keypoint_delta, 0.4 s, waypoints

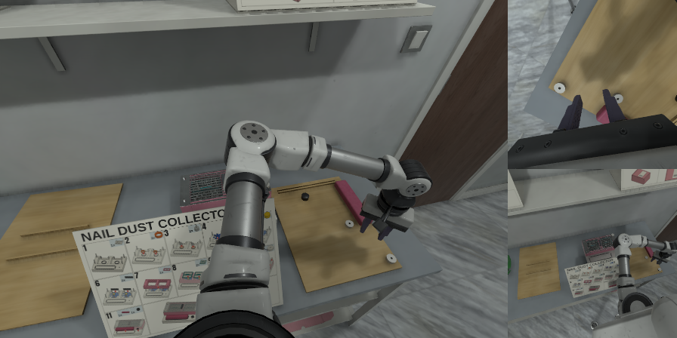R 342 584 343, -1 100 -1, -88 0 48, 38. Base. Camera 672, 0 70 72, 100 0 0

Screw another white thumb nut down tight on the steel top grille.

R561517450508500522495500478 B500500500
